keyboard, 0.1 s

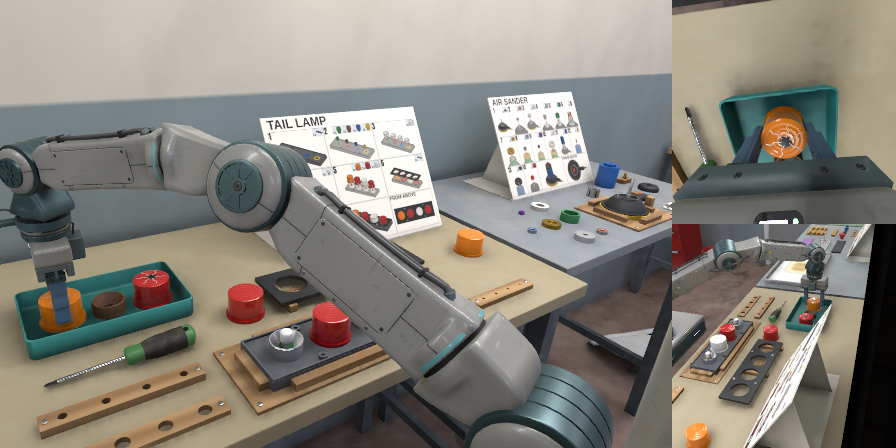R -399 453 680, 0 100 1, -55 -1 84, 57. Base. Camera 1351, 2 40 92, 100 -6 0

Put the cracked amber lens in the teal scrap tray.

> x10
